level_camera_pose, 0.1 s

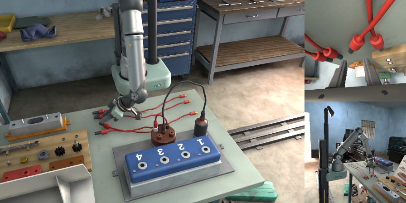R -228 764 862, -74 66 9, -13 0 -99, 31. Base. Camera 819, 0 61 79, 100 1 0
R443691466426566509487500401031 B500500500

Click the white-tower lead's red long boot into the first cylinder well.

R444692465428565524469500405031
